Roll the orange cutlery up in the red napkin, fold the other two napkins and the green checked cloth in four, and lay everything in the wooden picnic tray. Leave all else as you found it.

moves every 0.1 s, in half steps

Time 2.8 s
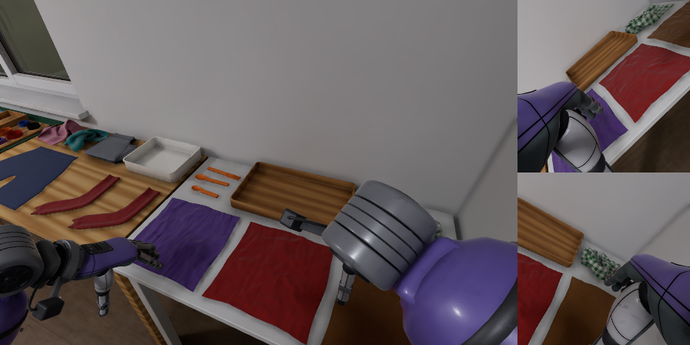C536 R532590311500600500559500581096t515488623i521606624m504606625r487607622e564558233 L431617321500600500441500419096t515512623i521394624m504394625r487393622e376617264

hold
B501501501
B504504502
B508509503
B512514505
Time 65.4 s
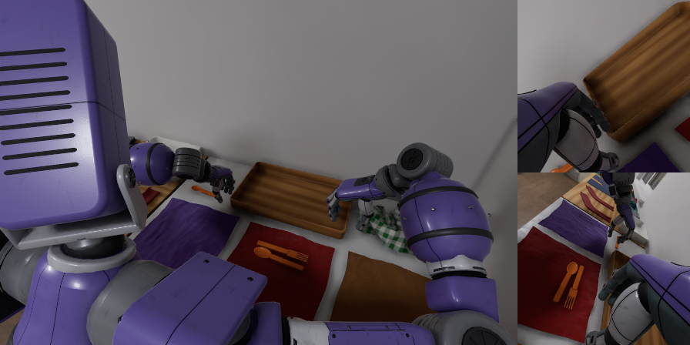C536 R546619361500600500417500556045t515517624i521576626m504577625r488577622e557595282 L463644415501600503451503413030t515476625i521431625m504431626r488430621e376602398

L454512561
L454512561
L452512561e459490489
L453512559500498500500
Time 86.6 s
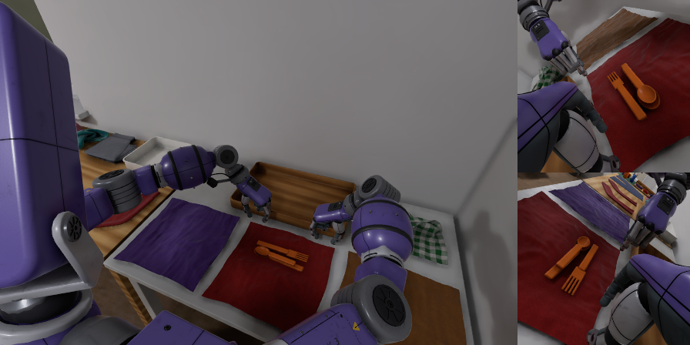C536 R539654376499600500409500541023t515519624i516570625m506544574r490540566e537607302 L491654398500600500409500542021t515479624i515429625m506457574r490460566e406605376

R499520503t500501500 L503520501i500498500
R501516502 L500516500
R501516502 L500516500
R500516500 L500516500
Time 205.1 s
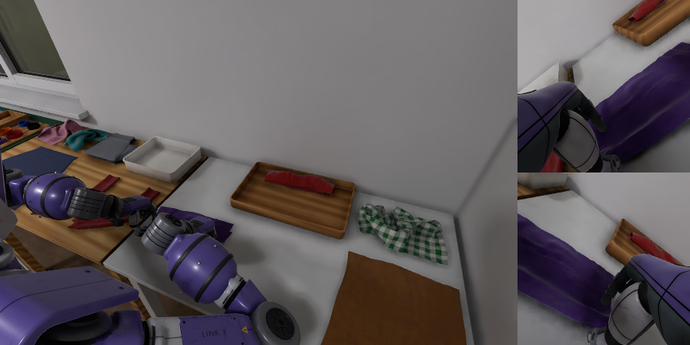C536 R451654372502600505540495591022t515521624i515572625m507543574r490540566e496630301 L405654394503600505458505410022t515479624i515427625m506457574r490460566e320610390

R517476504496492502500 L488474512496510502500
R523476503496484502500 L481472517496516502500
R530476505496478502500 L475472519496520502500e452460488
R538476503496474502500 L470470521499524503500
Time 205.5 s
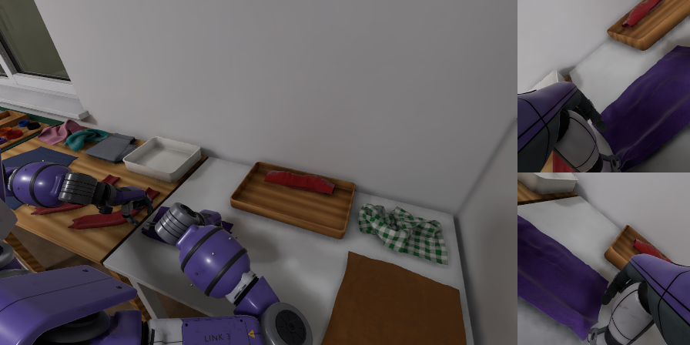C536 R457649373501600502528498596022t515521624i515572625m507543574r490540566e501624298 L400648397502600502446503416022t515479624i515427625m506457574r490460566e312604388

R542476502498472501500 L466472523499528503500
R542478502498472501500 L464472524496530502500
R539478501498474501500 L464472524498528501500
R533480501498478501500 L470476521498524501500
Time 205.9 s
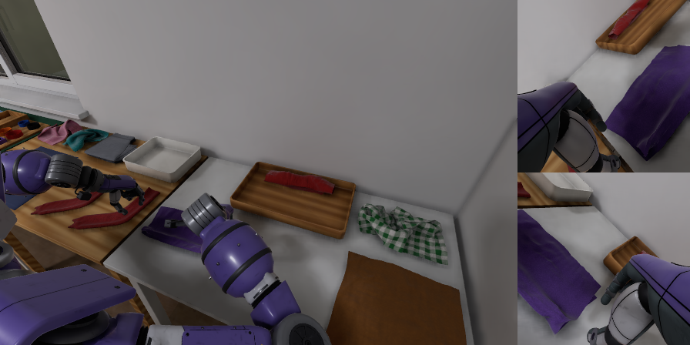C536 R466644373500600501508499600022t515521624i515572625m507543574r490540566e506616290 L393642402501600501430501429022t515479624i515427625m506457574r490460566e300596382

R527484502500480500500 L478480516498518501500
R520490500500486500500 L485486511500512500500
R511494500500492500500 L490494506500508500500
R504496500 L495498504
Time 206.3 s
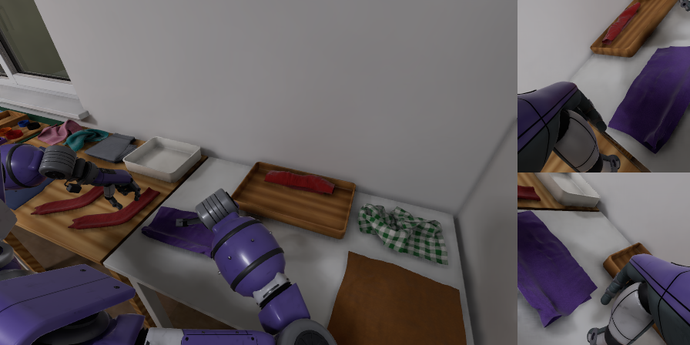C536 R469642373500600501499499600022t515521624i515572625m507543574r490540566e508612287 L390639404501600500424501435022t515479624i515427625m506457574r490460566e296594379

hold
L500500500
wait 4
R498502501
hold
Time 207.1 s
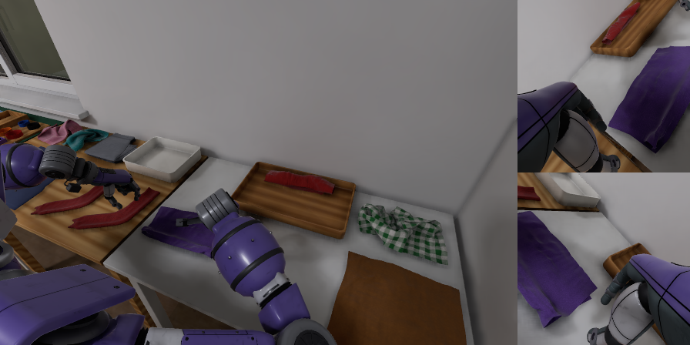C536 R469642373500600501499499600022t515521624i515572625m507543574r490540566e508612287 L390639404500600500424501435022t515479624i515427625m506457574r490460566e296594379

hold
hold
R498502505500504500500
R492506512500510500500
R486514523500516500500
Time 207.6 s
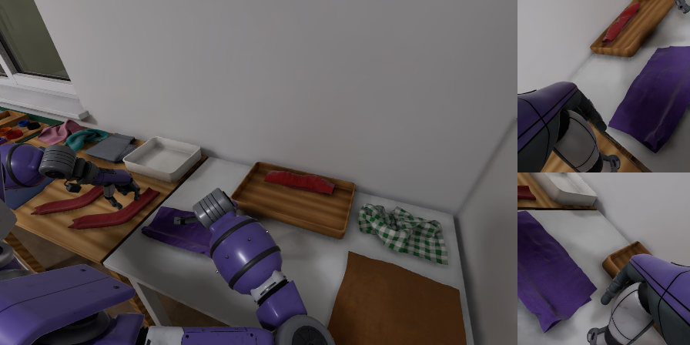C536 R468643375500600501504499600022t515521624i515572625m507543574r490540566e507614288 L390639404500600500424501435022t515479624i515427625m506457574r490460566e296594379

R481518532500522500500
R479522537500526500500
R478522540500528500500
R476522541502528499500e472524557
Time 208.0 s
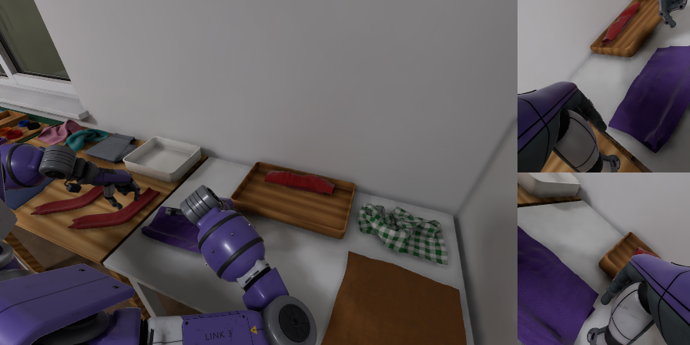C536 R463648383500600500523500597022t515521624i515572625m507543574r490540566e502620300 L390639404500600500424501435022t515479624i515427625m506457574r490460566e296594379

R475522539502526499500
R478522535502524499500
R482522529500522500500
R489520520500514500500
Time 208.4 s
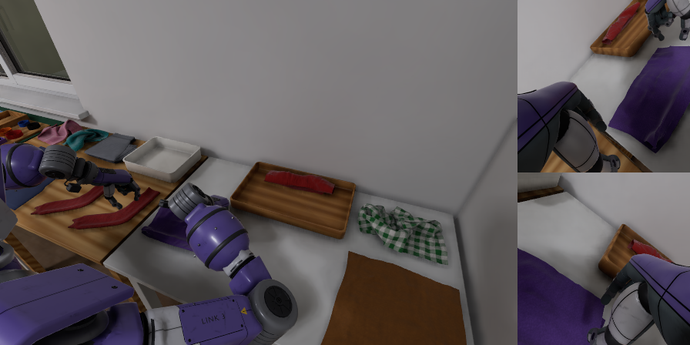C536 R459652391500600501540499592022t515521624i515572625m507543574r490540566e496625310 L390639404500600500424501435022t515479624i515427625m506457574r490460566e296594379

R494522511500508500500
R498522505
R499522503
R498520501
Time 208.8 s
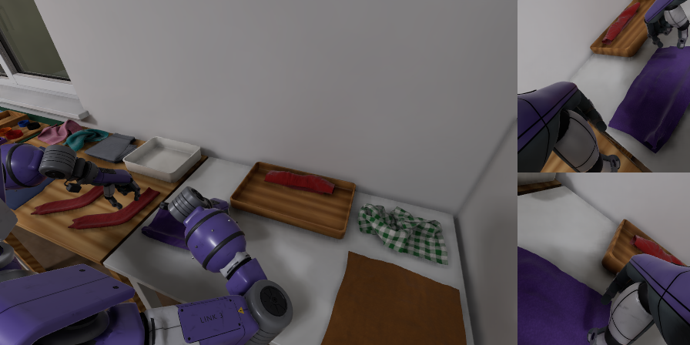C536 R458657392500600501542499591022t515521624i515572625m507543574r490540566e494627311 L390639404500600500424501435022t515479624i515427625m506457574r490460566e296594379

R500520500
R501520502
R501520502
R498516501
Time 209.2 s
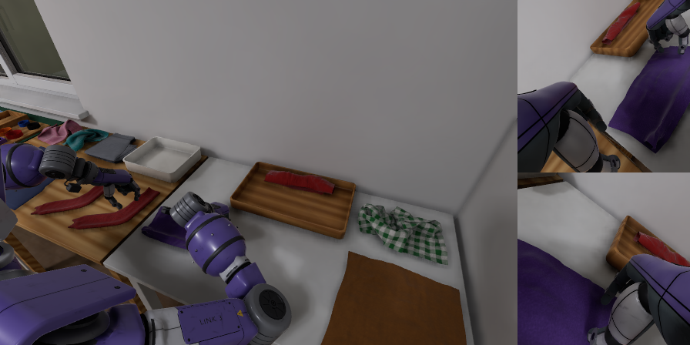C536 R458661392500600501542499591022t515521624i515572625m507543574r490540566e493629310 L390639404500600500424501435022t515479624i515427625m506457574r490460566e296594379

R500512500
R500512500
R500510500
R500508500
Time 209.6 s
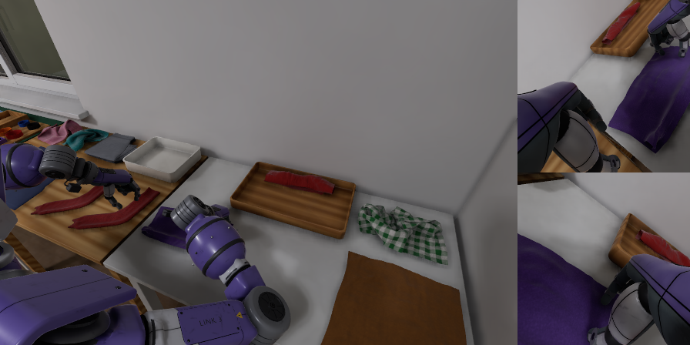C536 R458663392500600501542499591022t515521624i515572625m507543574r490540566e493630309 L390639404500600500424501435022t515479624i515427625m506457574r490460566e296594379

hold
Rt500501500
R500504500
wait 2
R501504497
R500504496
R500504494502502499500
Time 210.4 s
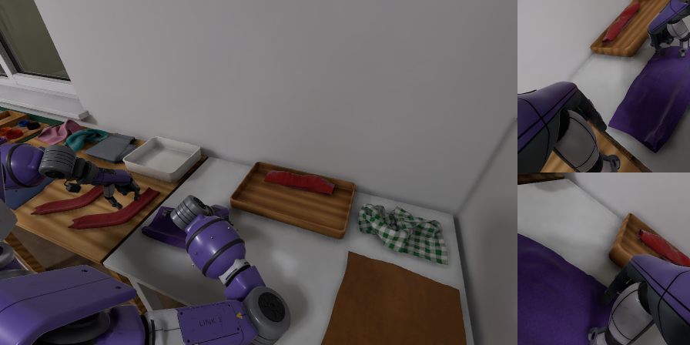C536 R458663392500600501542499591021t515522624i515572625m507543574r490540566e493630309 L390639404500600500424501435022t515479624i515427625m506457574r490460566e296594379

R499504492502504499500
R500504489500506500500
R499504487
R499504487499504498500t500497501
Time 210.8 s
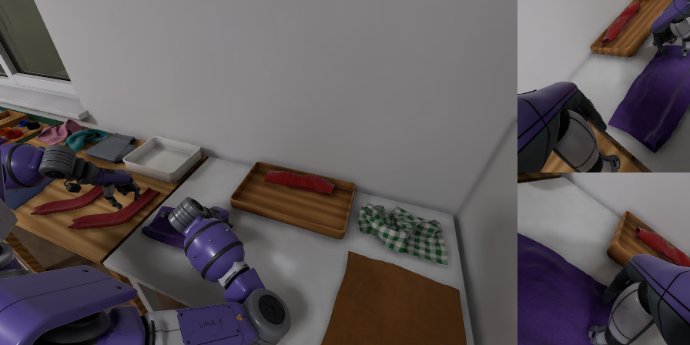C536 R458663390500600502544499590019t515524624i515572625m507543574r490540566e493631308 L390639404500600500424501435022t515479624i515427625m506457574r490460566e296594379

R499504487499504498500
R497504488500504500500t500496501
R499506487500504500500
R499506487500504500500t500495501
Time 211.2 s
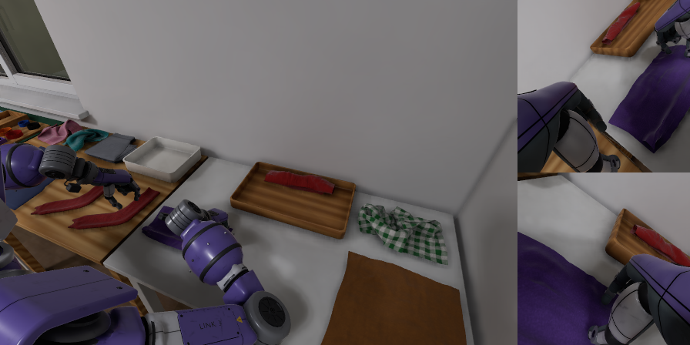C536 R458663388500600502547498588019t516524624i515572625m507543574r490540566e493631307 L390639404500600500424501435022t515479624i515427625m506457574r490460566e296594379

R499506487498504501500
R498506490t499494500
R499506492499502498500
hold
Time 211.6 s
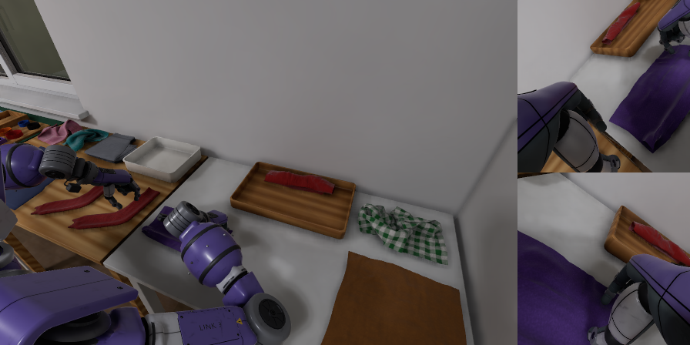C536 R457663386500600501549499587021t515521624i515572625m507543574r490540566e492632306 L390639404500600500424501435022t515479624i515427625m506457574r490460566e296594379

hold
Rt499496501
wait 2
R499504498
R499502498e504494500
R499496498t499497500
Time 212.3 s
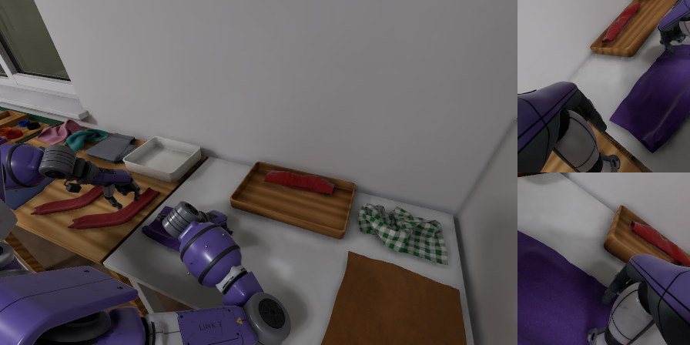C536 R457663386501600501549499587023t515520625i515572625m507543574r490540566e493631307 L390639404500600500424501435022t515479624i515427625m506457574r490460566e296594379

R502490499500498500500t499498500
R500484500t500502500
R500480500500496500500t501503500
R504476500500494500500t501503500
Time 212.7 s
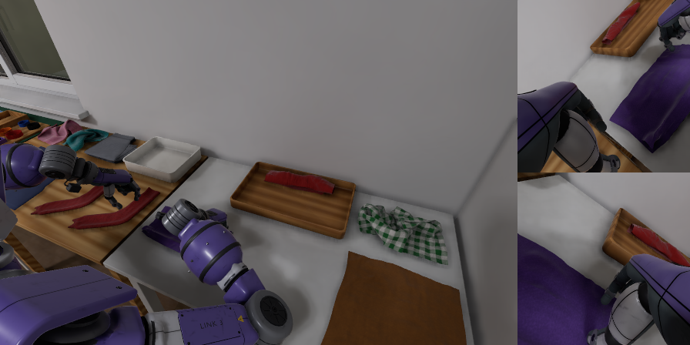C536 R457660386501600501548499588023t515519625i515572625m507543574r490540566e494630307 L390639404500600500424501435022t515479624i515427625m506457574r490460566e296594379

R512476497500494500500
R520476496500492500500
R527476493500490500500
R536476492500486500500
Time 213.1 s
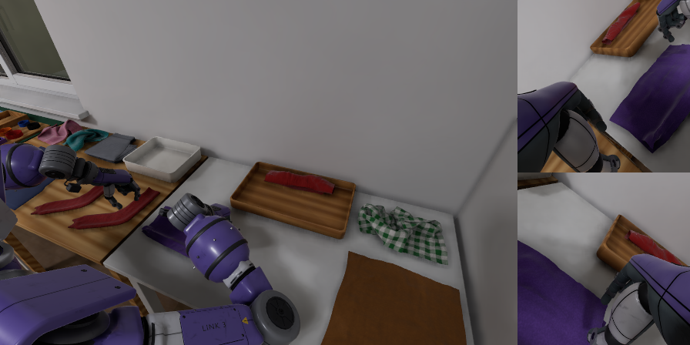C536 R461655385501600501542499591022t515521625i515572625m507543574r490540566e497626305 L390639404500600500424501435022t515479624i515427625m506457574r490460566e296594379

R542476491500484500500
R546474490498484501500
R544474490498484501500
R538480493500488500500
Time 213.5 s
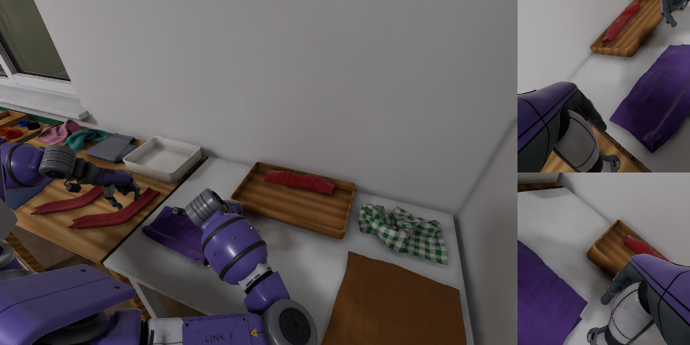C536 R470650382500600500531500595022t515521625i515572625m507543574r490540566e503620297 L390639404501600500424501435022t515479624i515427625m506457574r490460566e296594379

R530484494500490500500
R520490496500492500500
R514494496
R506498498
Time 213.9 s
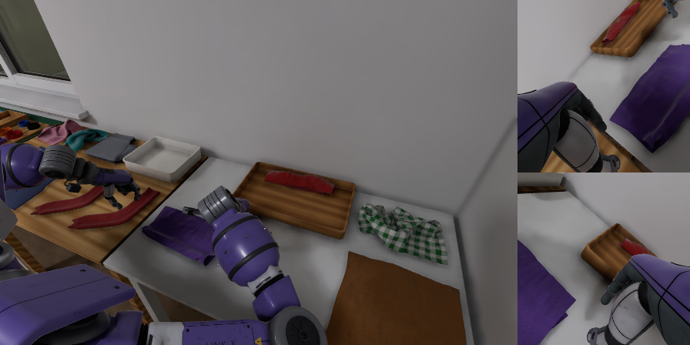C536 R475647381501600501525499597022t515521625i515572625m507543574r490540566e505617293 L390639404500600500424501435022t515479624i515427625m506457574r490460566e296594379

hold
hold
R499500503500496500500
R497502503500492500500
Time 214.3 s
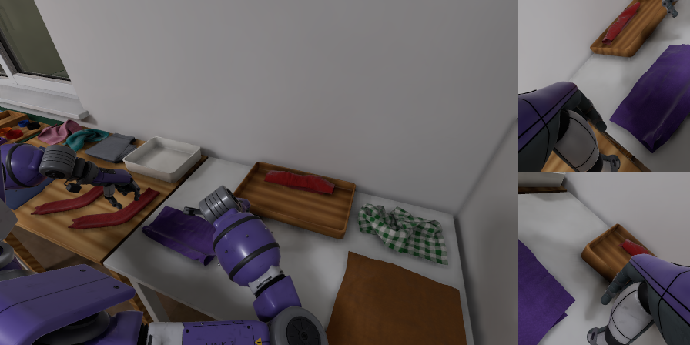C536 R475647382501600501524499597022t515521625i515572625m507543574r490540566e505617293 L390639404500600500424501435022t515479624i515427625m506457574r490460566e296594379

R495504504500486500500
R493504505498480501500e504492498
R491506510500474500500e504490500
R490506513500468500500
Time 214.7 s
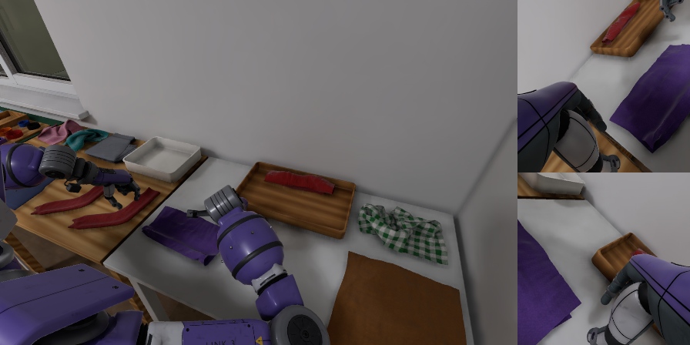C536 R474648383501600500507500600022t515521625i515572625m507543574r490540566e506616293 L390639404500600500424501435022t515479624i515427625m506457574r490460566e296594379

R488506514501466502500
R486506514501464502500
R486508512500464500500
R488508512500464500500
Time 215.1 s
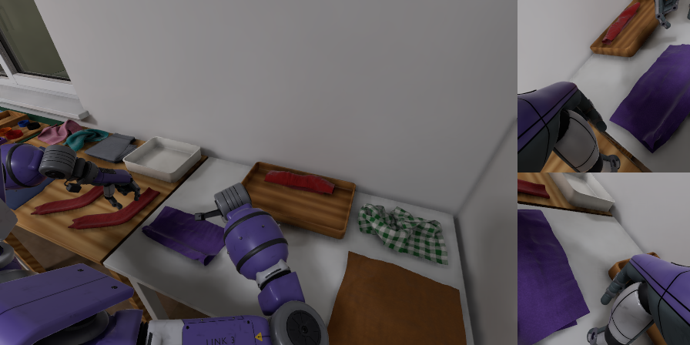C536 R471649386500600500484500599022t515521625i515572625m507543574r490540566e506616295 L390639404500600500424501435022t515479624i515427625m506457574r490460566e296594379

R488506514502464499500
R488506514500464500500
R486508514500464500500
R488508512500464500500
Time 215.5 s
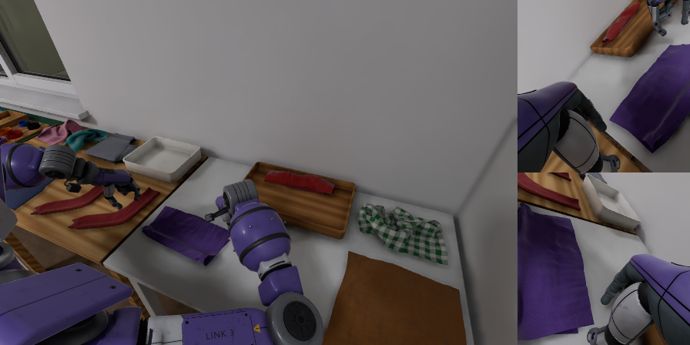C536 R469651389500600500458500591022t515521625i515572625m507543574r490540566e504616299 L390639404500600500424501435022t515479624i515427625m506457574r490460566e296594379

R488506512500464500500
R488506514500464500500
R488508514500464500500
R488508514500464500500
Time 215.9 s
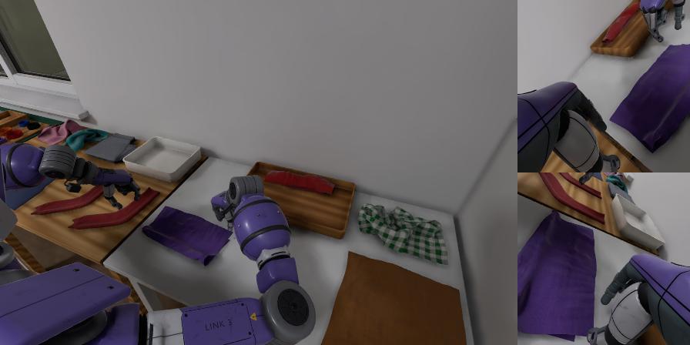C536 R466653392500600500432500574022t515521625i515572625m507543574r490540566e502617305 L390639404500600500424501435022t515479624i515427625m506457574r490460566e296594379

R488506512500464500500
R488506512500466500500
R488510512500468500500
R491512510500474500500
